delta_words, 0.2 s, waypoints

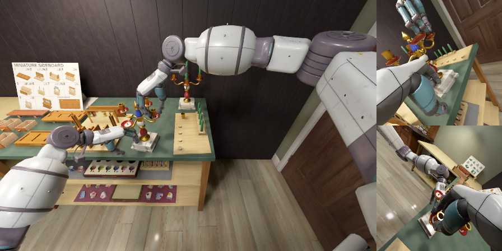R -148 335 507, 0 100 2, -96 0 -27, 23, tips 22 36 154, 33 80 154, 9 81 155. L -296 519 473, 25 93 26, -68 36 -63, 61, tips 22 -17 153, 30 -99 154, 6 -99 154. Base. Head -24 40. Camera 562, 0 64 77, 100 0 0

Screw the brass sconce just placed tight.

R left 3 down 2 away 1 tipnear 1 ccw 16 close 10t500506500i500496500m500495500 L right 1 down 17 near 1 tipnear 2 tipleft 1 close 3t500501500i500500500m500507501
